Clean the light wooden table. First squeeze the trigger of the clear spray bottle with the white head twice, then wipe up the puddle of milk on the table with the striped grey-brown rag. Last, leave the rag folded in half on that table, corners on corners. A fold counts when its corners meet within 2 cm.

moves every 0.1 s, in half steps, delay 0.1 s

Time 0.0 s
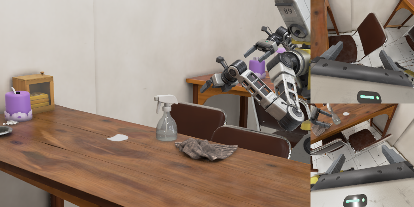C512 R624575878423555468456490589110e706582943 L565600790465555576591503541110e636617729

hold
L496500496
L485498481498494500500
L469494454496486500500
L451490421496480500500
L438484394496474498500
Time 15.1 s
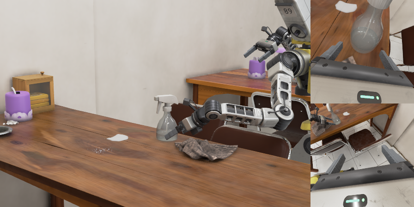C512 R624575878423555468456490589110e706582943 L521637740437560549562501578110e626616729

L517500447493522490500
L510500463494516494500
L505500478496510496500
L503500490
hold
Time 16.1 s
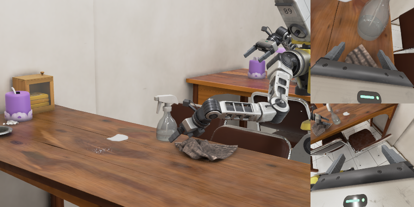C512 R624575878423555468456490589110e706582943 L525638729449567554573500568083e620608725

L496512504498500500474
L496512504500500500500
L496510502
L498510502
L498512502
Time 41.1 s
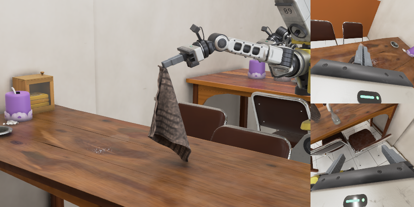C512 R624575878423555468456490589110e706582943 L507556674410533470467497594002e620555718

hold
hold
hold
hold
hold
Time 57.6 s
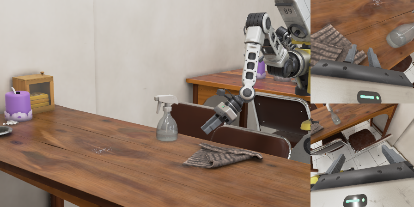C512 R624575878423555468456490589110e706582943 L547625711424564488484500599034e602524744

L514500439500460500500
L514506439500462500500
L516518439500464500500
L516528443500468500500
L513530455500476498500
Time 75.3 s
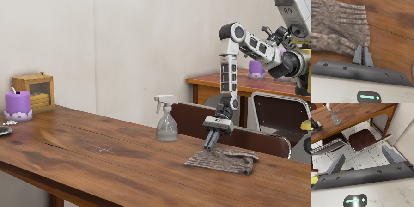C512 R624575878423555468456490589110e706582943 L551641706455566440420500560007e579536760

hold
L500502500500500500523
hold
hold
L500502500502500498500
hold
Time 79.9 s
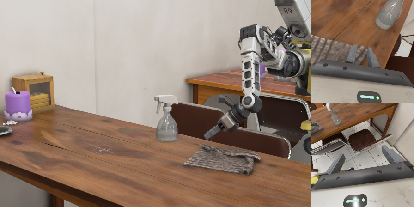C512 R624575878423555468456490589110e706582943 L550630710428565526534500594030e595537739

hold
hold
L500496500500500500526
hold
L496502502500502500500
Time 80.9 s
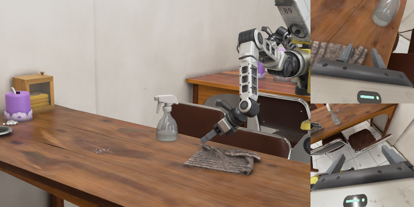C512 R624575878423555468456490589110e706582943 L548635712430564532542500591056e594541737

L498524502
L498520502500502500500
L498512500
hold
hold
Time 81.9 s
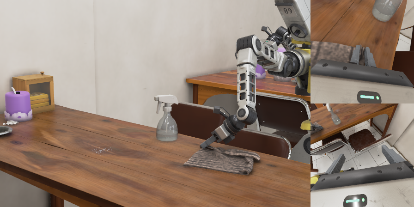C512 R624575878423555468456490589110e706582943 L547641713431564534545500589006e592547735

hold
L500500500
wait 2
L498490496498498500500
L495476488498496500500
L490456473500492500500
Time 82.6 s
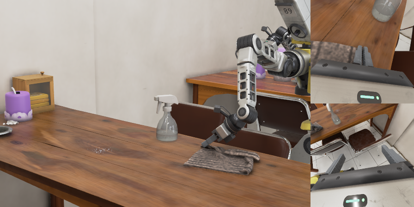C512 R624575878423555468456490589110e706582943 L547639713431564534544500590005e593546736

L482442459500490500500
L474438438500484502500
L467446420500478502500
L463464410500476500500
L463482410500478500500
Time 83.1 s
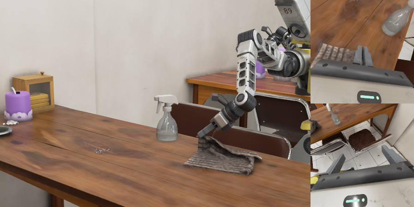C512 R624575878423555468456490589110e706582943 L541625698427564524532500595005e593541737

L469508418498482500500
L474528426498484502500
L478544437500488502500
L481548445500490502500
L486542461498492500500
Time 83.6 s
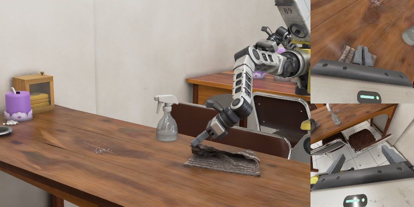C512 R624575878423555468456490589110e706582943 L534630678425564515520500598005e591558733

L489528475
L495514488
hold
hold
hold
L493504490
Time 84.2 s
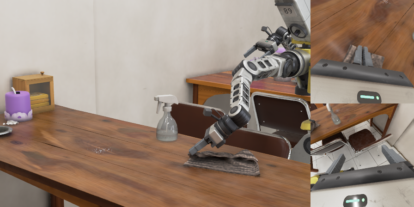C512 R624575878423555468456490589110e706582943 L532635674424564513517501599005e589572732

L485512485
L485524487500502500500
L485524487500502502500
L492522494
L500520500
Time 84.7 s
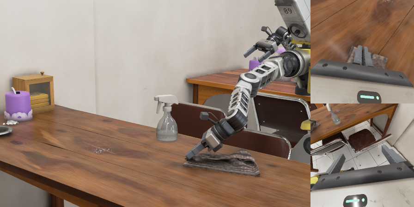C512 R624575878423555468456490589110e706582943 L529638672425565514519501598005e594586730

L500512504
hold
hold
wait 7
L500502500500500500500
hold
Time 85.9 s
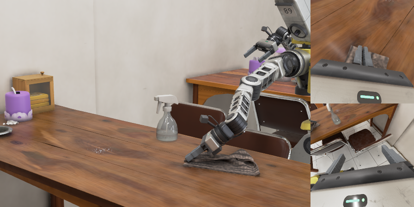C512 R624575878423555468456490589110e706582943 L528640672424563514518501598005e594587730

hold
hold
L500500500
hold
hold
hold
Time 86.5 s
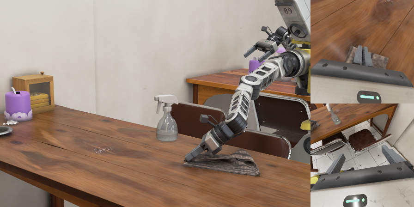C512 R624575878423555468456490589110e706582943 L528640672424563514519501598005e593586730

L500502498500500500535
hold
hold
hold
hold
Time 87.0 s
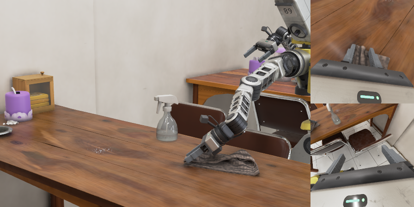C512 R624575878423555468456490589110e706582943 L528640672424563514519501598040e594587730

hold
L502492500500498498500
L504478498500496496500
L512454497500492498500
Re500498500 L524440497500486498500e473384512
L544444503500478498500e483368517
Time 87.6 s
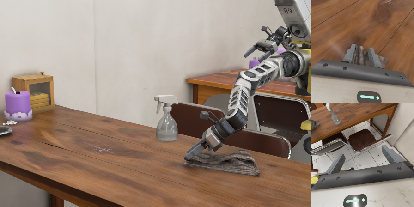C512 R624575878423556468456490589110e706582943 L529635672424564512516501599040e590579732

L555458511500472498500e490376525
L565470512502466498500e500394526
L572474506502464498500e504414526
L576476503500464498500
L578480503500462498500
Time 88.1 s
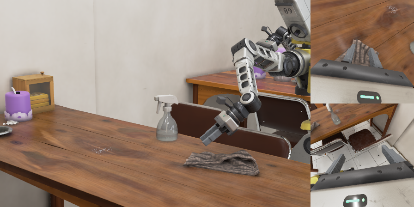C512 R624575878423555468456490589110e706582943 L544624673424565491489500599040e588549738

L578486503502462500500
L580490505500462500500
L582496503500462498500
L582500505500464498500
L582508505500464500500
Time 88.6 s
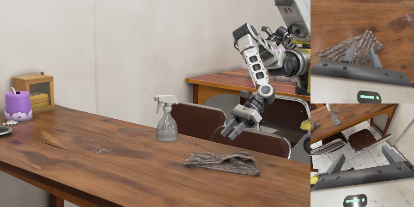C512 R624575878423555468456490589110e706582943 L565620674432565466455500589040e590536744

L582512505500464500500
L578514505500466500500
L568512504500468500500
L550508503500478500500
L530504502500486500500
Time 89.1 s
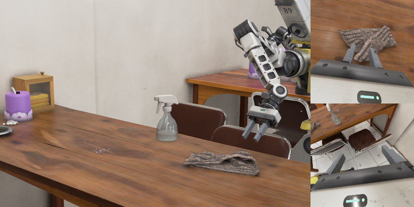C512 R624575878423555468456490589110e706582943 L586623675446565446429500571040e591533745

L514504501
hold
hold
hold
hold
L494502496502496498460
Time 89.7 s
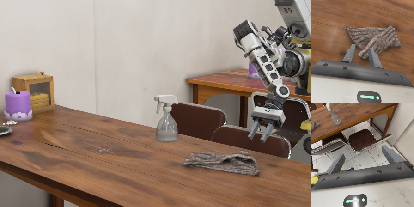C512 R624575878423555468456490589110e706582943 L590624675449565443425500566040e591534745

L489506489504490496500
L481510481506482496500
L474514474510476495500
L466518468512470493500
L462520466512468493500
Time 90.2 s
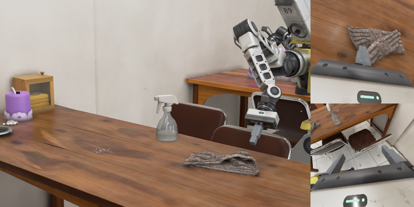C512 R624575878423555468456490589110e706582943 L585626671460570441416499555000e591533747

L462528466512466493500
L466536470514466493500
L473548476512472493500
L485554483510478495500
L500544492508486496500
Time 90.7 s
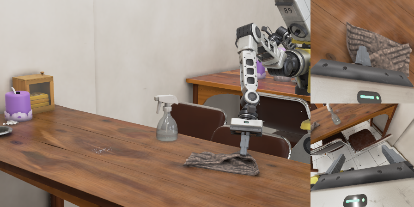C512 R624575878423555468456490589110e706582943 L577636663482579441404500529000e593536742

L514526497506492498500
L530512500
L540504500
L546500503
L546498505e496498506
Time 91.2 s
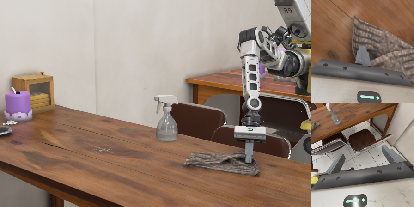C512 R624575878423555468456490589110e706582943 L583641662486581443403500524000e595540737

L546500505500502500500
L544500505500504500500
L536494506498508500500
L530486508496510502500
L519472509490516503500
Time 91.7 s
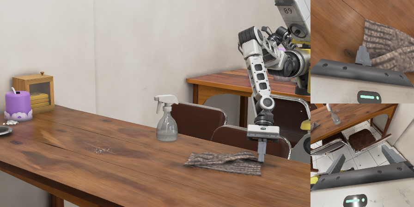C512 R624575878423555468456490589110e706582943 L594640664483581443404500528000e594539738

L509460511486522505500
L503452510484526507500
L503454510484524507500
L502464508488518505500
L500478506492512504500
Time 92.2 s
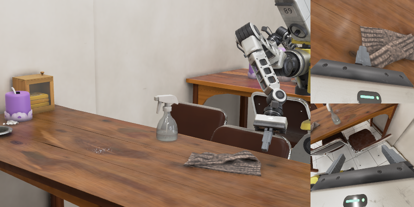C512 R624575878423555468456490589110e706582943 L596630666467571438411500546000e592536742

hold
hold
L500500500
hold
L500502500500500500538
L498506506500502500500
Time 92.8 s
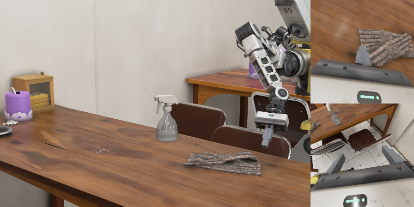C512 R624575878423555468456490589110e706582943 L596628667464570438413500550000e592535743

L495512512500504500500
L493520520498506502500
L490526525496508502500
L491524521496508502500
L493514516498506502500
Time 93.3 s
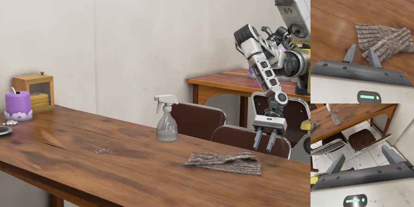C512 R624575878423555468456490589110e706582943 L594632672461568438416500554038e591537742

L496508508
hold
hold
hold
L496504504498502500494
L492510507498506500500
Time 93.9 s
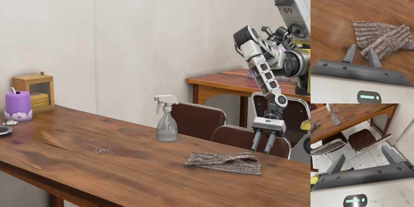C512 R624575878423555468456490589110e706582943 L594634673459567438417500555038e590539742

L485518511498512502500
L483524513498514502500
L487528511500510500500
L492526505500506500500
L496524502
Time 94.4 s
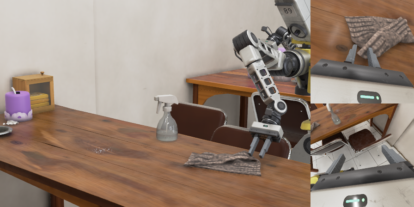C512 R624575878423555468456490589110e706582943 L590639676453566442422500563032e590543740

L498520500500502500500
L500512500
hold
hold
hold
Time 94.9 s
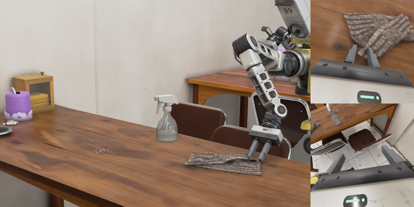C512 R624575878423555468456490589110e706582943 L590642676452566442423500564032e589547738

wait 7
L502506502500500500468
L502506504
hold
L504506502
hold
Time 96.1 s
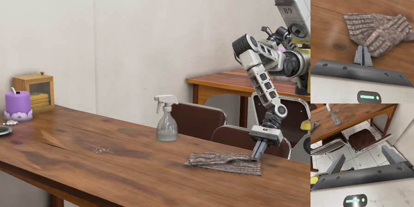C512 R624575878423555468456490589110e706582943 L590642676451565442423500564003e589547738

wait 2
L500496500502500498500
L498482496502502498500
L493456488500506500500
L489436477498512502500
L493426457498520500500
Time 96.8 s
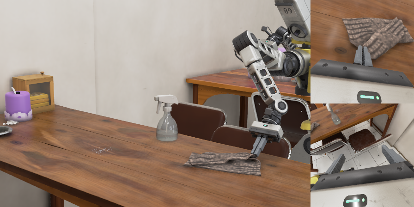C512 R624575878423555468456490589110e706582943 L589636674450565443425500566003e590544739

L496430440498524500500
L496444432500528502500
L496466430500528502500e496566470
L492494435498528500500e484606469
L485518443498526500500e482646473
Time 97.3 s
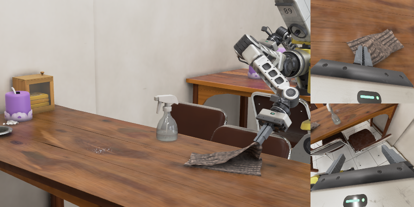C512 R624575878423555468456490589110e706582943 L588622658437565456443500582003e591547737

L485534449498522500500
L489544453498520500500
L491544455498518502500
L493542457500516504500e564578468
L494530466498512504500e558544469
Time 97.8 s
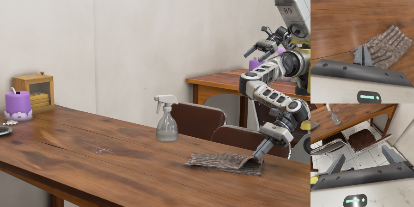C512 R624575878423555468456490589110e706582943 L584632646431566470460500592003e594583729

L498516474496508502500e541520480
L497508486
hold
hold
L500498500
L500500500500502500500
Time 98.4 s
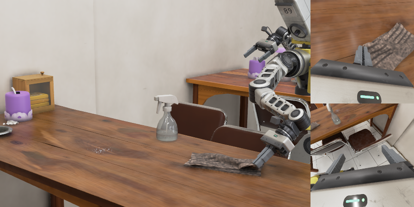C512 R624575878423555468456490589110e706582943 L583636641429565473465500594003e603589725

L498508502
L498516504
L498522506
L498522506
L498514504
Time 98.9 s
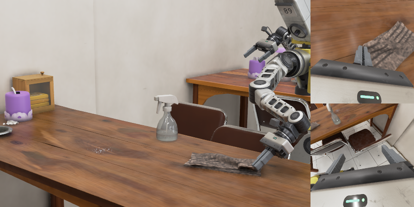C512 R624575878423555468456490589110e706582943 L583638642429565473465500594003e603590725

hold
L500502500
hold
L500500500500500500529e500494498
L500498500e498490498
L500494500e498492498
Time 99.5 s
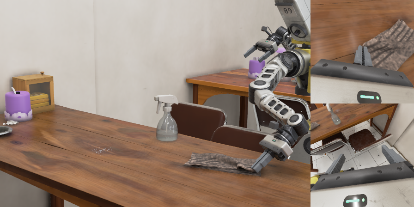C512 R624575878423555468456490589110e706582943 L583640642428565473465500594003e603590725

L500486500500500500500e496486498
L502476502500498500500
L498460506500496500500
L491448511500494500500
L475446518
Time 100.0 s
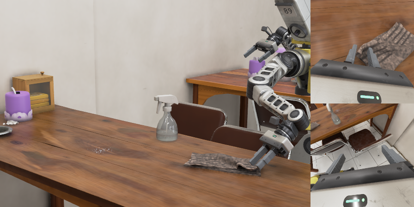C512 R624575878423555468456490589110e706582943 L583635643429565472464500593032e600585726

L462452526
L467466522
L479480515
L490492507
hold
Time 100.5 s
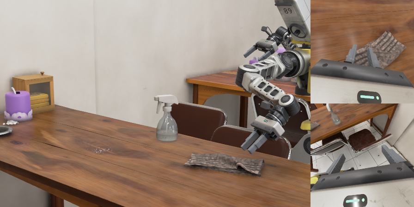C512 R624575878423555468456490589110e706582943 L576624648429565471462500592032e591575731

L500500500
hold
L500500500500500500518
L490500503500502500500
L478500507500504500500
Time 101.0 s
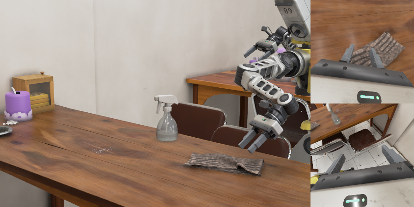C512 R624575878423555468456490589110e706582943 L575624648429565471462500593050e590574731

L455498515500510500500
L434500524500516500500
L416502529500520500500
L410506533500522500500
L412514533500524500500
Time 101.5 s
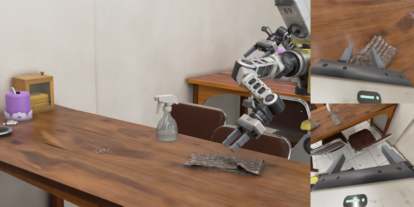C512 R624575878423555468456490589110e706582943 L559624654426564480474500597050e588571733

L418522529500526500500
L428530526502524500500
L437534522502522500500
L453526517500516500500
L471518510500512500500
